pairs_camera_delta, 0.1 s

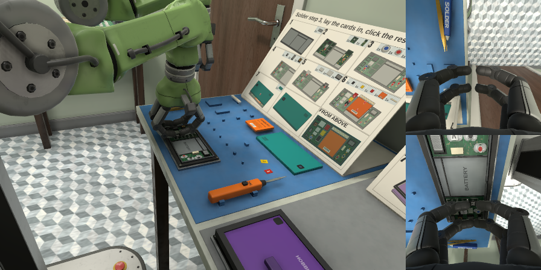R -66 -8 640, -13 75 65, -92 16 -36, 9, tips 19 -13 131, 18 12 131, -18 7 130, -18 -6 130. L -18 -198 822, -5 85 53, -38 -51 77, 6, tips 19 11 130, 18 -11 130, -18 -11 131, -18 11 130. Base. Camera 350, 6 -85 -53

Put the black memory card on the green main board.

R: position x=+0 y=+2 z=+1 grip=-9 thumb thumb_x=+0 thumb_y=+3 thumb_z=-2 index index_x=+0 index_y=-4 index_z=-2 middle middle_x=+0 middle_y=-2 middle_z=-1 ring ring_x=+0 ring_y=+2 ring_z=-1 | L: position x=+0 y=+0 z=+0 grip=-1 thumb thumb_x=+0 thumb_y=-1 thumb_z=+0 index index_x=+0 index_y=+0 index_z=+0 middle middle_x=+0 middle_y=+0 middle_z=+0 ring ring_x=+0 ring_y=+0 ring_z=+0 | base forward=+0 left=+0 turn_left=+0.0
